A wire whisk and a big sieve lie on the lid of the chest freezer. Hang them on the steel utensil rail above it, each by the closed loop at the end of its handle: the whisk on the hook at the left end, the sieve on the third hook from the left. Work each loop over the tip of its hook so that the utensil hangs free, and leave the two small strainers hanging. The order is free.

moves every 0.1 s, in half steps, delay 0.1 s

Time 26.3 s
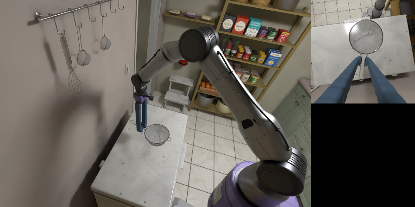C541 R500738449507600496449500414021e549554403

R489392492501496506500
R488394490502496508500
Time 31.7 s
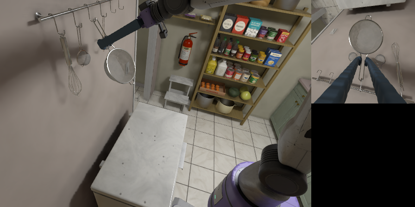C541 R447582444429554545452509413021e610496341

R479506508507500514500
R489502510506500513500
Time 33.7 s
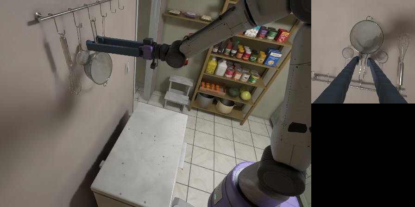C541 R433586448408513536463500407046e595503357

R538496490
R559496484
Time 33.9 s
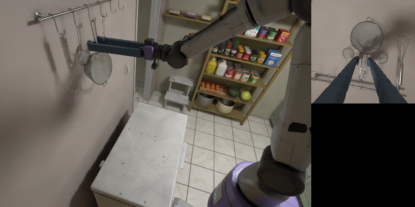C541 R435586448408513536463500407046e596503357

R574494478
R586496475
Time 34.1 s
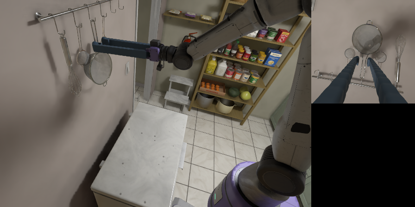C541 R442586446408512536463500407046e600501355

R592498474
R586496475500502500500
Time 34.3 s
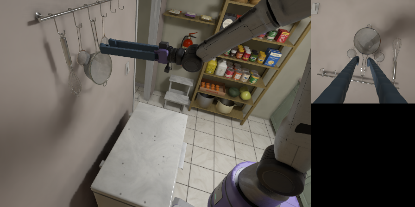C541 R452586443408512536463500407046e606499352

R572496479
R553498485
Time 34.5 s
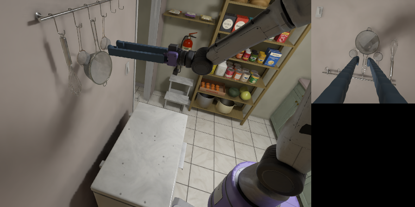C541 R461585440408512537462500407046e612497348

R538498490
R520498495
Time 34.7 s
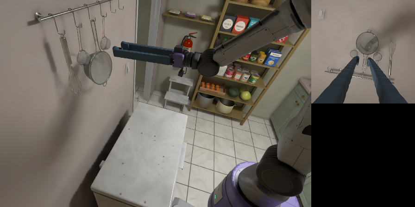C541 R466586439408512537462500407046e616496345

hold
hold
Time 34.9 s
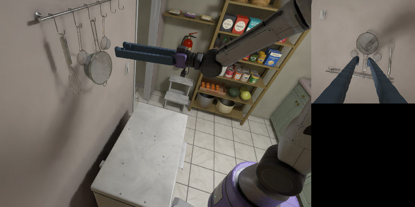C541 R468585438408512537462500407046e617496344

hold
hold
